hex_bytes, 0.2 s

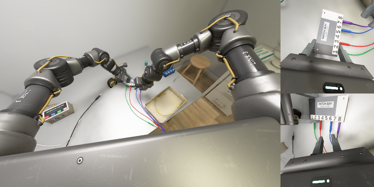R -17 535 373, -39 90 20, 92 36 18, 26. L -86 586 470, 61 79 -8, -14 1 -99, 70. Base. Head -8 58. Camera 608, 0 85 52, 100 0 0

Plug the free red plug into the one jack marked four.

7EE78C7A08506C34EDC2780080080080080080074C800800800800800
